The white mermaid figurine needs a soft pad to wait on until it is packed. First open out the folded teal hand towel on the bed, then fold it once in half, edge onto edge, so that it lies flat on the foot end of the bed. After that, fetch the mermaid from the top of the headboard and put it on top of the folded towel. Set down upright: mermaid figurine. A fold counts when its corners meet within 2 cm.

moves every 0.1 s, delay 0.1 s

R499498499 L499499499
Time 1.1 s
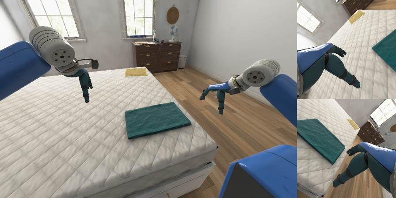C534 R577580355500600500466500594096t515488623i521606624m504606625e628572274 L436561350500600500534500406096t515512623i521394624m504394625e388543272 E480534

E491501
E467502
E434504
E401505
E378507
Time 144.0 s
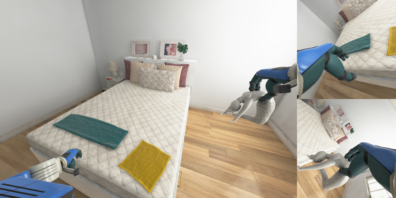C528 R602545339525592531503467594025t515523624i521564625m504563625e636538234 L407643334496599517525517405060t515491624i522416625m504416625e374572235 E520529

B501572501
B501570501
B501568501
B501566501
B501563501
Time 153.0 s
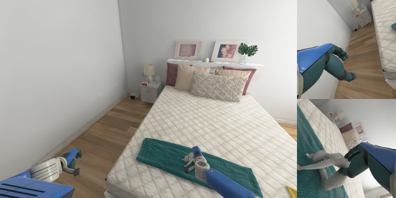C529 R587680371539584538503457590025t516523624i521564625m504563625e596610262 L407644333496599517525517405060t515491624i522416625m504416625e371572236 E520529

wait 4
R501497499
hold
hold
hold
R500499499
R500501499
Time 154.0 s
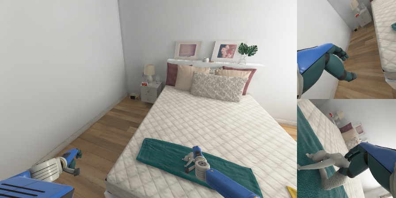C529 R588680371539584538503457590025t516523624i521564625m504563625e597610262 L407644333496599517525517405060t515491624i522416625m504416625e371572236 E520529

R500503499
R500503499
R500502499
R500502499
R501503498
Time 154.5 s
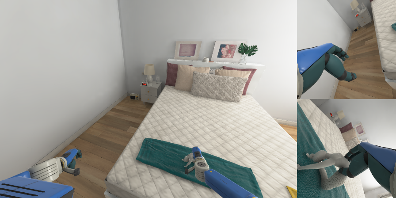C529 R587682371539584538503457590025t516523624i521564625m504563625e595610262 L407644333496599517525517405060t515491624i522416625m504416625e371572236 E520529

R500503498
R500502499500500499500
R500502499
R500503499
R500497499
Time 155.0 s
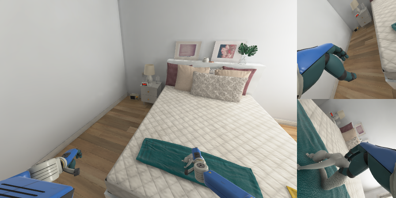C528 R588684371540584538503457590025t516523624i521564625m504563625e593611263 L407644334496599517525517405060t515491624i522416625m504416625e371572236 E520529

hold
hold
hold
hold
hold
